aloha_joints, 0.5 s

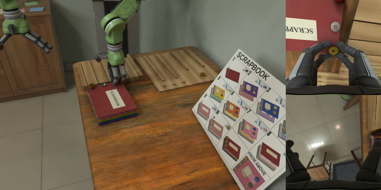R joints 12 0 83 21 47 -130 -59, 549 -300 198, 0 0 -100, -7 100 0, 126, tips 18 -100 127, 18 103 129, -18 101 129, -18 -103 128. L joints -15 -3 76 12 32 -102 74, 526 74 61, -1 0 -100, -89 -46 1, 11, tips 19 14 147, 18 -14 147, -18 -14 147, -18 14 147. Torso joints 730. Base. Camera 1448 226 654, -81 -3 -59, -4 100 0
[-0.268, -0.058, 1.318, 0.208, 0.553, -1.772, 1.294, 0.09, 0.019, 0.014, 0.147, 0.018, -0.014, 0.147, -0.018, -0.014, 0.147, -0.018, 0.014, 0.147, 0.214, -0.001, 1.441, 0.374, 0.823, -2.275, -1.035, 1.00, 0.018, -0.100, 0.127, 0.018, 0.103, 0.129, -0.018, 0.101, 0.129, -0.018, -0.103, 0.128, 0.730, 0.000, 0.000, 0.000]

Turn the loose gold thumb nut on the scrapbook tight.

[-0.270, -0.032, 1.408, 0.026, 0.513, -1.687, 2.445, 0.05, 0.019, 0.009, 0.147, 0.018, -0.009, 0.147, -0.018, -0.009, 0.147, -0.018, 0.009, 0.147, 0.214, -0.001, 1.440, 0.375, 0.823, -2.275, -1.035, 1.00, 0.018, -0.101, 0.127, 0.018, 0.103, 0.129, -0.018, 0.102, 0.129, -0.018, -0.102, 0.128, 0.730, 0.000, 0.000, 0.000]
